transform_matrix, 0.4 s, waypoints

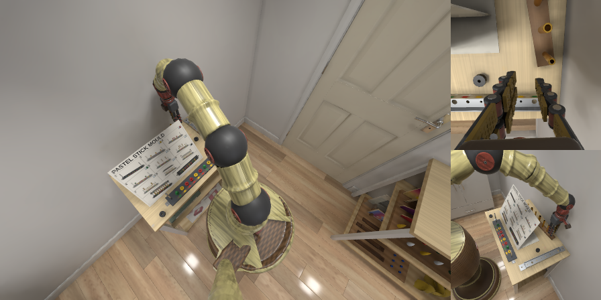R 719 -168 945, 0 0 -100, 100 2 0, 29. Base. Camera 26 139 1755, 33 -38 -86, -75 -67 0
matrix: -0.019 1.000 0.001 0.719 1.000 0.019 -0.004 -0.168 -0.004 0.001 -1.000 0.945; gripper: 0.029
base: 0.000 0.000 0.000

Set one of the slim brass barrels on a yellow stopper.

matrix: -0.010 1.000 0.017 0.766 1.000 0.010 0.003 -0.142 0.002 0.017 -1.000 0.922
